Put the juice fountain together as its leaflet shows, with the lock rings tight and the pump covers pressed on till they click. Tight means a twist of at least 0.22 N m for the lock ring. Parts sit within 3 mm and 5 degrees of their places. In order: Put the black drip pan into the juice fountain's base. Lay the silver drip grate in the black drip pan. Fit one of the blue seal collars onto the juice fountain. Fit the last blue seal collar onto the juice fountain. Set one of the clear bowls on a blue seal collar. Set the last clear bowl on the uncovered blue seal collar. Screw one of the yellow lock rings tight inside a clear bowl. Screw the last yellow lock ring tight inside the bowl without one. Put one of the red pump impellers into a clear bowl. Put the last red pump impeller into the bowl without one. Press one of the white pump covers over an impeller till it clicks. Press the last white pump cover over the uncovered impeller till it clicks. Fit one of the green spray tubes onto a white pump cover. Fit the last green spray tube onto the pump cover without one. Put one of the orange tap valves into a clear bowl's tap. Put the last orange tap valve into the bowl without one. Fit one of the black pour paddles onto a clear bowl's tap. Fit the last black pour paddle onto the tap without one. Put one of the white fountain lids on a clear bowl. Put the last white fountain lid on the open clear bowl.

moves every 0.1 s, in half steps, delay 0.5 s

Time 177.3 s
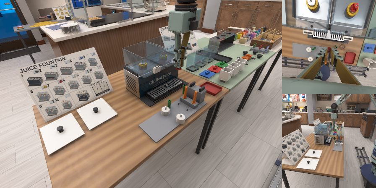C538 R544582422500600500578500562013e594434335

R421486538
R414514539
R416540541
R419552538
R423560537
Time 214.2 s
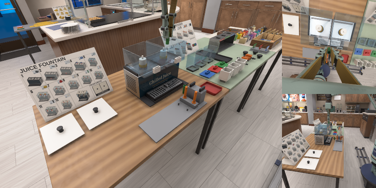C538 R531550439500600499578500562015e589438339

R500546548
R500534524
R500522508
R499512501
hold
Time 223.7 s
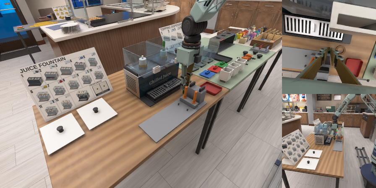C538 R559626429500600500578500562016e591452359

R499412501
R497412500
R494412503
R486410505
R473410506
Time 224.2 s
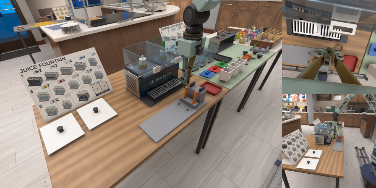C538 R559613429500600501578500562016e594447354

R463410509
R456410510
R454408512
R454408512
R451412511
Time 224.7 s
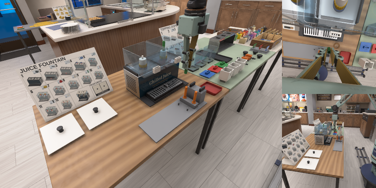C538 R557588430500600501578500562016e599437342

R448418514
R437436516
R425458518
R411486523
R404506524
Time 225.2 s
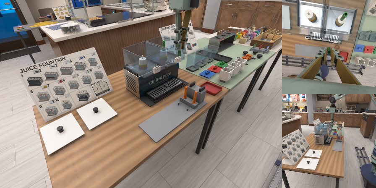C538 R545563432500600500578499562016e597433336

R401524524
R402534523
R408542523
R417546521
R437546516
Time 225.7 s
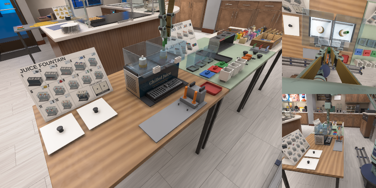C538 R525550437501600499578499562016e588438339

R458542510
R481532506
R494520503
R500510500
hold
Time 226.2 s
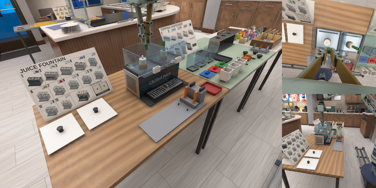C538 R501559443502600499578499562016e571454349

R500502500
hold
hold
hold
R500502500
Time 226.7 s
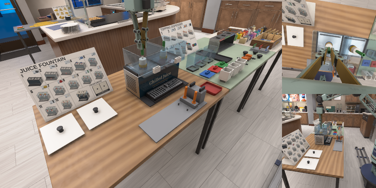C538 R498565444500600500578500562016e567458351

R500506500
R500510500
R500512500
R500512500
R500512500
R500510500
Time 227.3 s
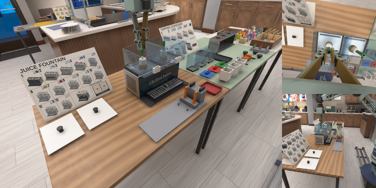C538 R497566444500600500578500562016e567458351

R500510500
R500510500
R500512500
R500512500
R500512500
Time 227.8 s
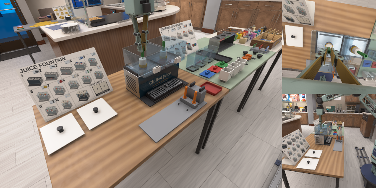C538 R498569444500600500578500562016e567459352

R500500500
hold
hold
hold
hold
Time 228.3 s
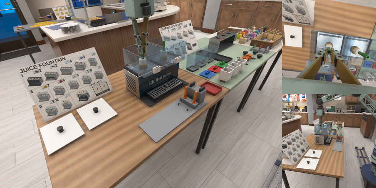C538 R498571444500600500578500562016e567459352

hold
R500500500500500500512
hold
hold
hold
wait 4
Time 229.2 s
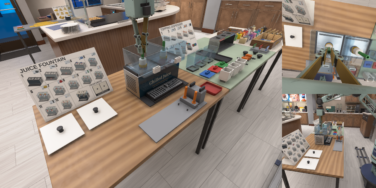C538 R498571444500600500578500562017e567459352

R500492500
R500480500
R501464499
R504456496500498500500
R519456488500492500500
R535464477500484500493
R554476465500476500500
R568486456499468499500
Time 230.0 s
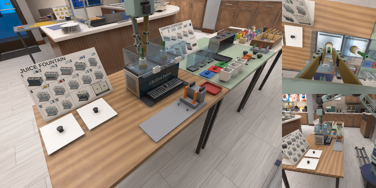C538 R498570444500600500578500562028e567459352

R575490452499466499500
R575494449499466499500
R575498449497466497500
R575504452497466497500
R568522456497468497500
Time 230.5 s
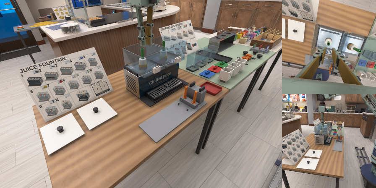C538 R505560439500600501570500571028e574449345

R562540458497472497500
R553562466497476497500
R550574469497478497500
R546584470497480497500
R546586470499480499500
